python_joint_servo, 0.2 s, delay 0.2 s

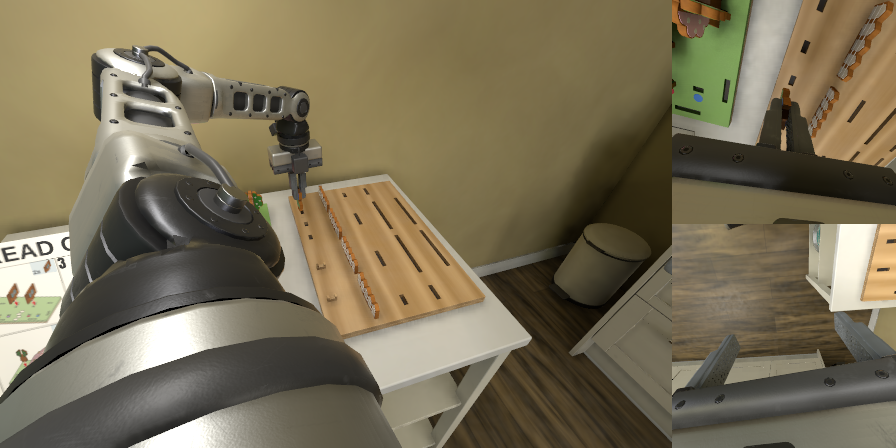R joints 115 5 -89 81 114 -97 77, 401 46 347, 0 0 -100, 0 100 0, 110. L joints 49 100 -71 73 103 -72 -122, 264 667 122, 0 1 -100, 100 -6 0, 7. Torso joints 405. Base. Head 64 39. Camera 77 77 519, 34 70 -63, 90 -44 0
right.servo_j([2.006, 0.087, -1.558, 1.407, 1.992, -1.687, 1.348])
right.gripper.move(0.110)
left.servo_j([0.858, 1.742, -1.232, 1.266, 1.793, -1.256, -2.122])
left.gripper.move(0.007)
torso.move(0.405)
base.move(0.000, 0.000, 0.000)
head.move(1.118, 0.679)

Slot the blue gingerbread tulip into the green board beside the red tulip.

left.servo_j([0.841, 1.791, -1.246, 1.314, 1.827, -1.237, -1.823])
left.gripper.move(0.000)
